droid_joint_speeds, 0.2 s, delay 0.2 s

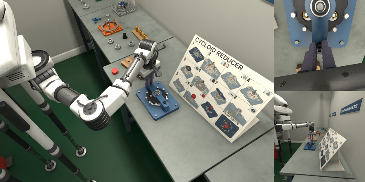R joints 71 95 -82 107 97 -96 -70, 697 -137 80, 0 0 -100, -95 -30 0, 12. Torso joints 595. Base. Camera 411 -754 846, 21 60 -77, 90 -42 -9

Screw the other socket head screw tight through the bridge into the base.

[0.00, 0.06, -0.05, -0.01, 0.04, 0.06, 1.97, 1.00, 0.001, 0.000, 0.000, 0.00]
